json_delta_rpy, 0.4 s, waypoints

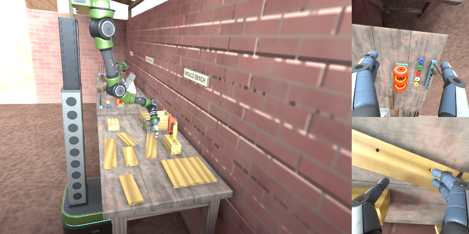R 449 -110 54, -1 0 -100, -18 98 0, 90, tips 0 -54 145, 12 52 146, -12 52 146. L 275 733 258, 0 0 -100, -100 0 0, 126, tips 0 75 145, 12 -74 147, -12 -74 147. Base. Camera 13 -1671 745, 35 88 -31, 94 -34 8

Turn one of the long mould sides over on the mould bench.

{"right": {"position": {"x": -12.4, "y": -25.5, "z": -0.3}, "rotation": {"roll": 0.2, "pitch": -0.3, "yaw": 27.7}, "thumb": {"thumb_x": 0.0, "thumb_y": -0.3, "thumb_z": 0.0}, "index": {"index_x": 0.0, "index_y": 0.3, "index_z": 0.0}, "middle": {"middle_x": 0.0, "middle_y": 0.3, "middle_z": 0.0}}, "left": {"rotation": {"roll": 0.1, "pitch": -0.1, "yaw": 0.0}}}
